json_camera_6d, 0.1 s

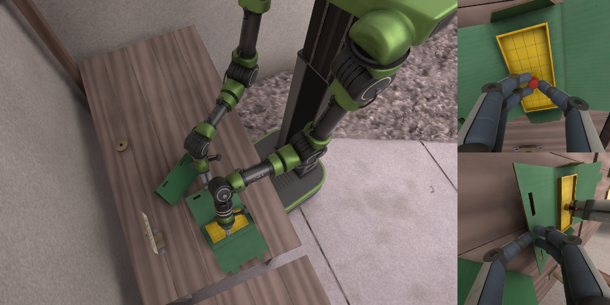R -84 139 1361, 23 87 43, 27 37 -89, 0, tips 0 -9 145, 12 8 147, -12 8 146. L -9 282 1305, 3 41 91, 19 89 -41, 6, tips 0 14 145, 12 -12 146, -12 -6 146. Base. Camera 2194, -3 -41 -91
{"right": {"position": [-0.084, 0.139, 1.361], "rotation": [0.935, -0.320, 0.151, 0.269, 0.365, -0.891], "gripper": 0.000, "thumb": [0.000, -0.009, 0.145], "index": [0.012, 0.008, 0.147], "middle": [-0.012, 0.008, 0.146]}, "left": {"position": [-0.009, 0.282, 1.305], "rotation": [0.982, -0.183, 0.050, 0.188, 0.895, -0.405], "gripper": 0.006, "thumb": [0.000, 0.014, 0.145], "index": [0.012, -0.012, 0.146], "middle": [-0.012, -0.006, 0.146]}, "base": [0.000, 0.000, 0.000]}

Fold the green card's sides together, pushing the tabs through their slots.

{"right": {"position": [-0.084, 0.139, 1.361], "rotation": [0.935, -0.320, 0.152, 0.270, 0.369, -0.889], "gripper": 0.000, "thumb": [0.000, 0.003, 0.139], "index": [0.012, -0.003, 0.142], "middle": [-0.012, -0.001, 0.142]}, "left": {"position": [-0.009, 0.281, 1.304], "rotation": [0.982, -0.183, 0.050, 0.188, 0.895, -0.405], "gripper": 0.000, "thumb": [0.000, 0.007, 0.143], "index": [0.012, -0.006, 0.144], "middle": [-0.012, -0.002, 0.144]}, "base": [0.000, 0.000, 0.000]}
